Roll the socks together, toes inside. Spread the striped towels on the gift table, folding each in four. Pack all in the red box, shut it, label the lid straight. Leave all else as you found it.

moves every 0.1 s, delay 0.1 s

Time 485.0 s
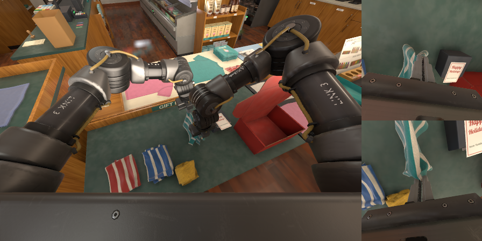C555 R524640323507598521593486534005e565537326 L512640361517598513592479533002e448552326 E500554

hold
hold
hold
hold
hold
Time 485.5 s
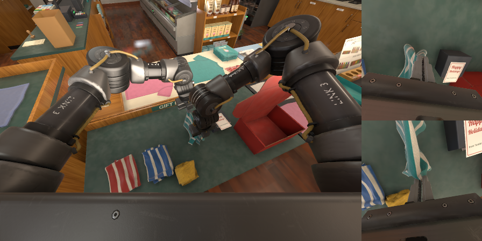C555 R524640323507598521593486534005e565537326 L511640361517598513592479533002e448552326 E500554

hold
hold
hold
hold
hold
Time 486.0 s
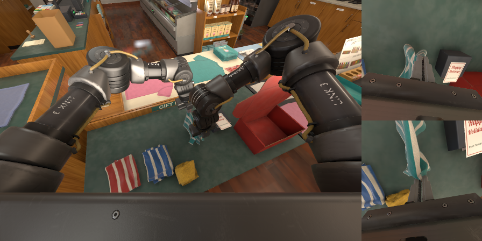C555 R524640323507598521593486534005e565537326 L511640361517598513592479533002e448552326 E500554

hold
hold
hold
hold
hold
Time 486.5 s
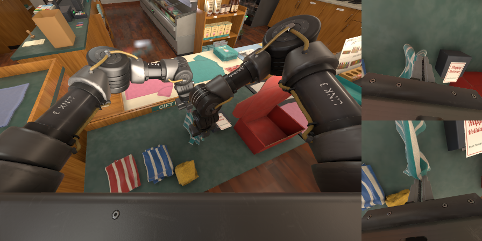C555 R524640323507598521593486534005e565537326 L511640361517598513592479533002e448552326 E500554

hold
R495505498501500498500 L495505498501500498500
R489510496501500497500 L489510496502500496500
R481516493501500495500 L482517494503500493500
R476519492502500494500 L476519492503500492500
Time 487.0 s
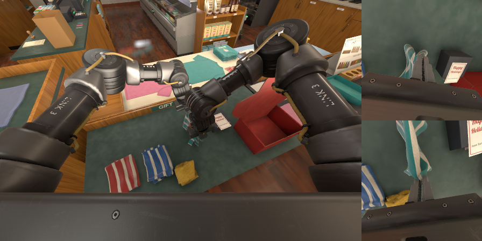C555 R522642322508597522593485534005e560538326 L509642360519597514592477533002e443554327 E500554

R473521491502500495500 L473521491502500492500
R473519490502500497500 L473519490502500493500
R474518489501500498500 L473519490502500495500
R474519489501500498500 L474519490502500496500e464513494
R474521490e467518491 L473521490501500497500
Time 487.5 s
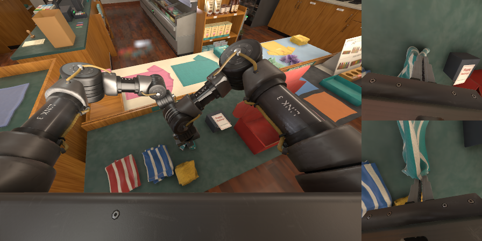C555 R509653317516596524591477533005e541548324 L496653355531593519588465531002e422562326 E500554

R474522491500500501500 L474522490
R475524491 L475525491
R477526491499500502500e487531493 L477527491
R478527492499500503500e493534494 L478527492500500501500
R479527492499500504500e495532494 L478527492500500502500
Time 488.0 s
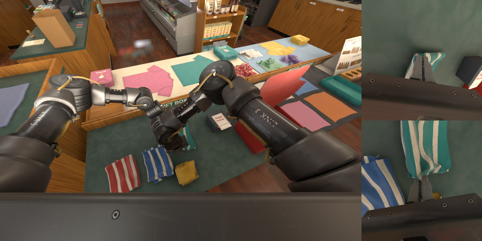C555 R497665313515596523592478533005e528559320 L484665351533593519587463531002e410570322 E500554

R483522493499500503500e495524494 L483522494499500502500
R488516495500500502500e498521495 L488516496499500502500
R493508497500500502500 L494508498
hold
hold
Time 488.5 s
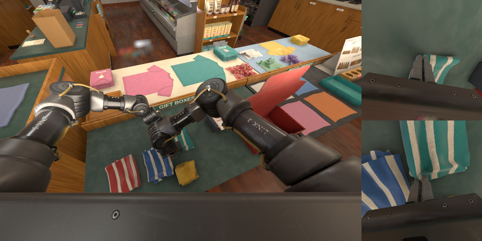C555 R490673310510597522593482533005e527571317 L477673348530594518588465532002e406575320 E500554

hold
hold
R500500500500500500531 L499500500500500500534
R500500500 L499500500
R499500499 L498500499
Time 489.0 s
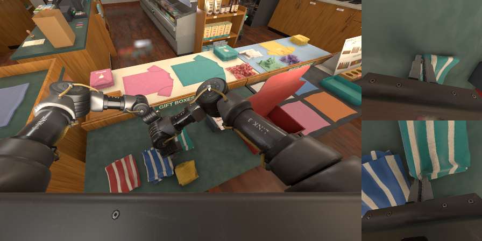C555 R490673310510597522593483533005e527571317 L477673348530594518588466532014e406575320 E500554

R499499499 L498499499
L498499499
R499499500 L498499499
hold
hold
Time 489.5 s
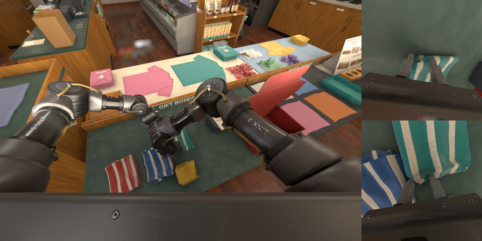C555 R489673310510597522593483533036e526571317 L476673348530594518588466532036e405575320 E500554

hold
R500488499500500501500 L499489500500500501500
R500476499499501502500 L497477499499500502500
R501470500499504503500 L495467498499500503500
R502473500498509504500 L492466496499500504500
R504477503498513504500 L487467494499500505500
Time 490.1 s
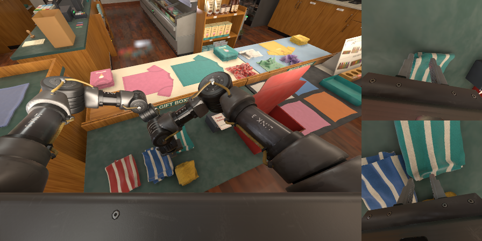C555 R489666310508597521594485531036e529566319 L475665348528594517589468532036e404569320 E500554

R505481507498517504500e511481506 L482471492499500505500e489473500
R505485511498519504500e509479505 L478474489499500504500e485475497
R505487513498519503500e512481505 L475477487499499504500e483476496
R506489515498518503500 L472478486499499504500
R506490516498518504500 L471479485500500504500
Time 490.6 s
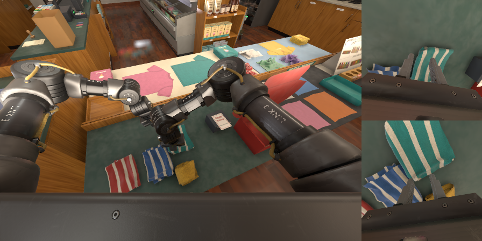C555 R491657313507598517599492508036e534557322 L467652344522596517591474532036e397557320 E500554

R506492517498519504500 L470481484500500504500
R505494517498519504500 L471483484499500504500
R502496516498518504500 L472484484499500504500
R501498516498518504500 L473484485499500504500
R500499515498519503500 L474485485499500504500
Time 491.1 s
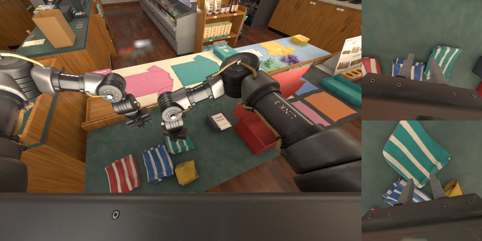C555 R494653322504599511596499473036e543556325 L451642336515598516592481533036e387548314 E500554

R500500515499519502500 L476485485499500504500
R499501515499519502500 L477486484499500504500
R498502516499519502500 L477486483499500504500e490483490
R497502517499519502500 L477487483499500504500e489484489
R497503517499519502500 L479487483499500504500
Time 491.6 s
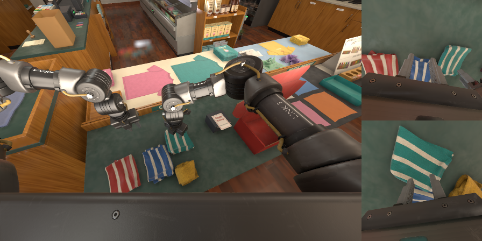C555 R494653330503600507582501443036e546558325 L439634328508598515593487533036e379541309 E500554

R497504518500519503500 L479488482499500504500
R496505518500519503500 L479488482499500504500
R496507518499519502500 L479489481499500505500
R495508519499519502500 L479490481499500504500
R494509519499519502500 L479491481499500504500
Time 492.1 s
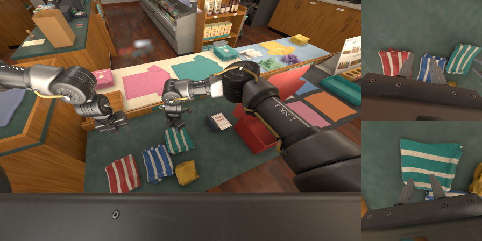C555 R492655339501600505560503420036e545562325 L428628319502599514594494533036e373535303 E500554

R494510519500518503500 L479493481499499504500
R495509515500514502500 L484494484e495491491
R497507511500510501500 L489496488500500503500e497490495
R498504506500506501500 L495498494e499492498
hold
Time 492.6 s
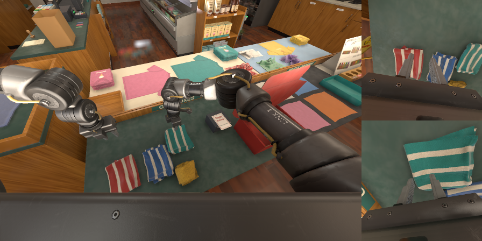C555 R489660347499600503536503407036e541567323 L420625311496599514594499534036e368531297 E500554

hold
hold
hold
R499504501499500500516
R497509503498500499500
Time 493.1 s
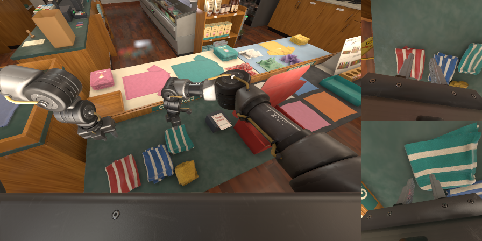C555 R489660347499600503534504406036e541567323 L419625310495599514594500534036e368531297 E500554

R496516504498500499500
R496520504498500499500
R498523503
R499523501
R500519501
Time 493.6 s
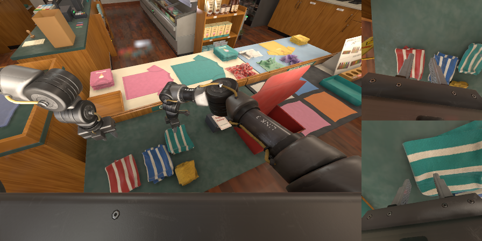C555 R488669349500600500534500406052e534572320 L419625310495599514594500534036e369530298 E500554

R500513500
R500507501500500500500
R500503500
hold
hold
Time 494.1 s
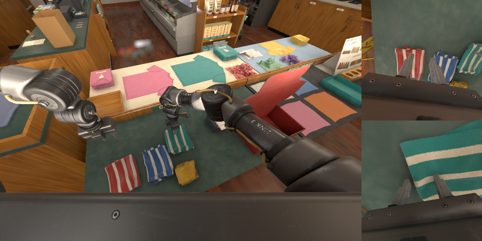C555 R487674349500600500534500406052e531577318 L419625310495599514594500534036e369530298 E500554

hold
R500502500
R500505500
R500508499
R500507500
R500504500
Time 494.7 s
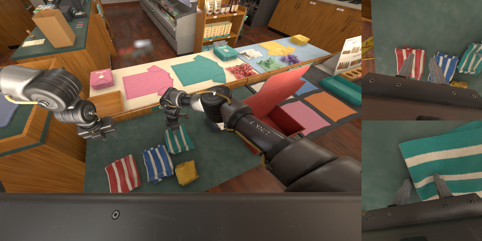C555 R487676349500600500534500406052e531578317 L419625310495599514594500534036e368530298 E500554

hold
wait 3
R501502499500500500495
R501502498
R502502497
R502502496
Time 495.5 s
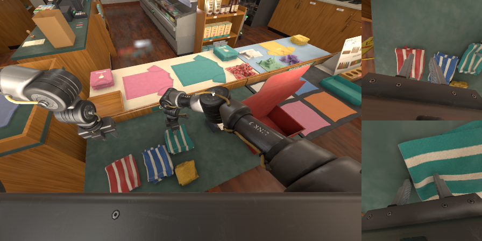C555 R487676349500600500534499406051e530578317 L419625310495599514594500534036e368531298 E500554

R502502496501500500495
R502502496
R502502497500500500495
R502502497
R502502497500500500495
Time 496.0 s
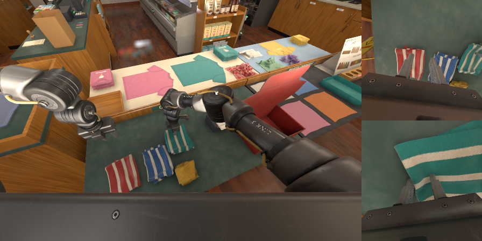C555 R488676347500600500534500406037e532578318 L419625310495599514594500534036e368531298 E500554

R502502496
R502502496500500501495
R501502496
R502502497500500500495
R502502496
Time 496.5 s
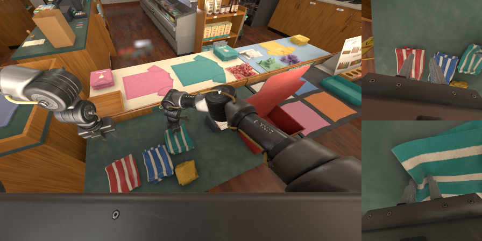C555 R489676346500600500534500406027e535578319 L419625310495599514594500534036e368531298 E500554

R502502497500500500495
R502502497e503498502
R501502498500500500495
hold
R501502499500500500496
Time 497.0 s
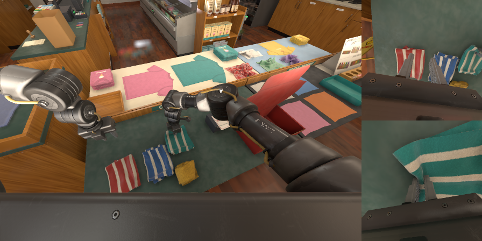C555 R489676345500600500534500406013e536577319 L419625310495599514594500534036e368530298 E500554

hold
R501502499500500500497
hold
R500502499500500500497
hold
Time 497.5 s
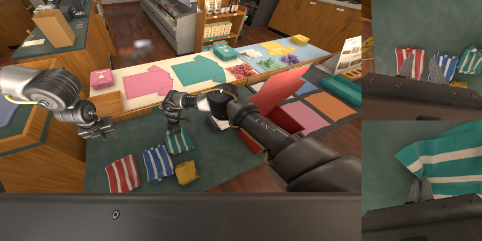C555 R489676344500600500534500406006e536577319 L419625310495599514594500534036e368530298 E500554

hold
hold
R501497498
R502490496
R503482495
R503477494
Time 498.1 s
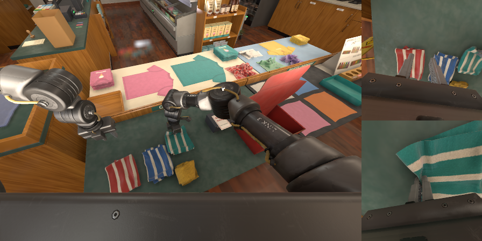C555 R490674343500600500534500406004e538576320 L419625310495599513594500534036e369530297 E500554

R503474493
R503474492
R502479495
R501485496
hold
